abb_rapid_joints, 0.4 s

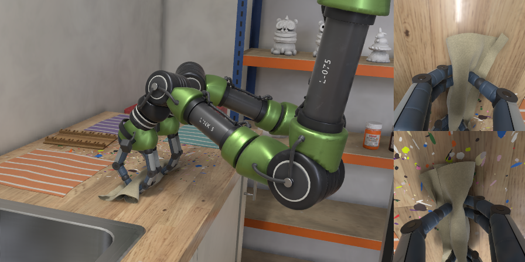R joints -25 0 112 -16 -76 -156, 484 -61 932, -2 0 -100, -100 -1 2, 16, tips 0 -20 144, 12 13 146, -12 12 146. L joints -24 0 112 -16 -76 -156, 487 68 932, -2 0 -100, 100 1 -2, 12, tips 0 20 144, 12 -9 147, -12 -10 146. Torso joints 697. Base. Camera 86 950 1330, 28 -92 -27, -95 -30 5
T_ROB_R: MoveAbsJ [-25.4,0.3,111.7,-15.9,-76.2,-156.3], vmax, fine, tool0;
T_ROB_R: g_MoveTo 15.7;
T_ROB_R: Set_thumb [0.0,-20.3,144.4];
T_ROB_R: Set_index [11.5,12.8,146.5];
T_ROB_R: Set_middle [-11.5,12.2,145.9];
T_ROB_L: MoveAbsJ [-24.2,0.4,111.5,-15.6,-76.0,-156.4], vmax, fine, tool0;
T_ROB_L: g_MoveTo 12.2;
T_ROB_L: Set_thumb [0.0,19.8,144.4];
T_ROB_L: Set_index [11.5,-8.7,146.7];
T_ROB_L: Set_middle [-11.5,-10.4,146.4];
Set_torso [696.7];
Set_base [0.0,0.0,0.0];

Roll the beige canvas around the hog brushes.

T_ROB_R: MoveAbsJ [-25.5,0.3,112.0,-15.8,-76.6,-156.4], vmax, fine, tool0;
T_ROB_R: g_MoveTo 0.0;
T_ROB_R: Set_thumb [0.0,-9.5,141.0];
T_ROB_R: Set_index [11.5,3.6,143.0];
T_ROB_R: Set_middle [-11.5,4.4,143.2];
T_ROB_L: MoveAbsJ [-24.1,0.4,111.8,-15.5,-76.5,-156.5], vmax, fine, tool0;
T_ROB_L: g_MoveTo 0.0;
T_ROB_L: Set_thumb [0.0,16.8,144.3];
T_ROB_L: Set_index [11.5,-4.6,145.3];
T_ROB_L: Set_middle [-11.5,-5.8,144.6];
